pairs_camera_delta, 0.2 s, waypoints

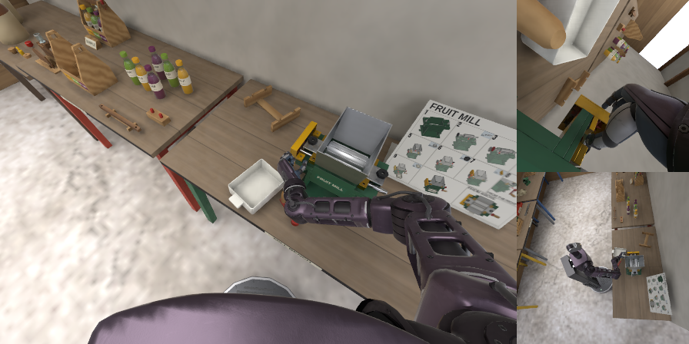R 125 -45 716, 55 -63 54, -83 -46 31, 34, tips 13 8 105, 12 72 105, 5 36 61, -9 34 54, -18 33 48. Base. Head 4 58. Camera 746, 0 -53 -85

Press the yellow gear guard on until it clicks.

position x=-23 y=+26 z=-22 rotation rx=+0.0 ry=+0.1 rz=-0.1 grip=-1 thumb thumb_x=+0 thumb_y=+0 thumb_z=+0 index index_x=+0 index_y=-1 index_z=+0 middle middle_x=+0 middle_y=+0 middle_z=+1 ring ring_x=+0 ring_y=+0 ring_z=+1 little little_x=+0 little_y=+0 little_z=+0 | base forward=+0 left=+0 turn_left=+0.0
